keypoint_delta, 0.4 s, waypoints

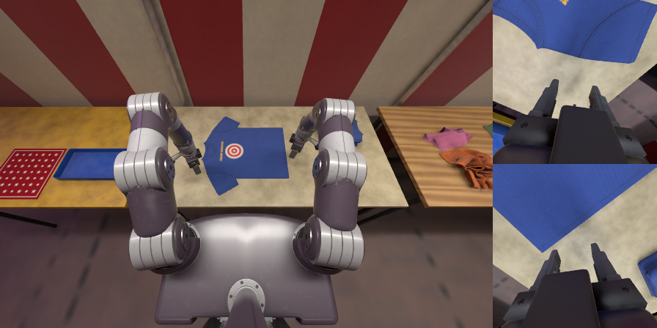R 253 802 537, -4 100 7, 44 -4 90, 59. L -254 802 443, 0 100 -2, 44 -1 -90, 59. Base. Head 0 60. Camera 912, 0 87 50, 100 0 0

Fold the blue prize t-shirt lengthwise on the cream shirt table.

R476528486525499489483502493 L526530533479501500521500504 B500500500
